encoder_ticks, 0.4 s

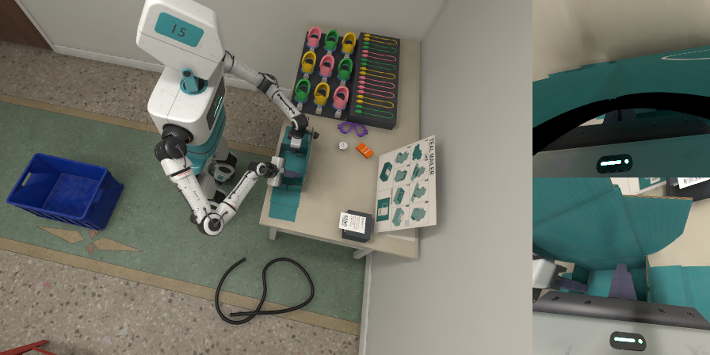R joints 48 41 -77 116 17 -55 93, 518 -55 862, 66 37 -65, 3 -88 -47, 0. L joints 45 18 -53 86 45 -102 51, 479 109 796, 0 0 -100, 4 -100 0, 3. Torso joints 385. Base. Camera 491 -687 2159, -8 41 -91, 97 24 2
2593,2513,1172,3365,2242,1417,3108,0,2559,2252,1450,3026,2559,888,2626,3,385,0,0,2048

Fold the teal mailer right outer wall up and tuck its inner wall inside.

2531,2723,1176,3561,2143,1416,3150,4,2485,2327,1391,3248,2354,972,2745,33,385,0,0,2048
